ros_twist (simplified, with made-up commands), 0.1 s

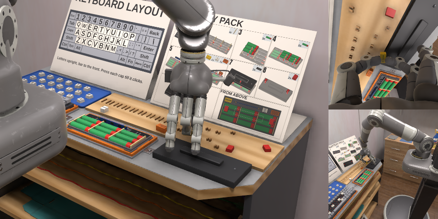R 594 -51 46, -8 -4 -100, -92 -37 9, 8, tips 0 -17 158, 30 98 175, 0 14 160, -30 95 176. Base. Camera -289 -550 589, 76 49 -43, 55 -83 2

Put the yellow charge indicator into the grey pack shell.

twist: {linear: {x: -0.042, y: 0.287, z: 0.001}, angular: {x: 0.00, y: 0.04, z: -0.44}}
gripper: {position: 0.000}
thumb: {thumb_x: 0.000, thumb_y: 0.000, thumb_z: 0.000}
index: {index_x: 0.000, index_y: -0.015, index_z: 0.003}
middle: {middle_x: 0.000, middle_y: 0.000, middle_z: 0.000}
ring: {ring_x: 0.000, ring_y: 0.000, ring_z: 0.000}
cmd_vel: {linear: {x: 0.000, y: 0.000}, angular: {z: 0.00}}
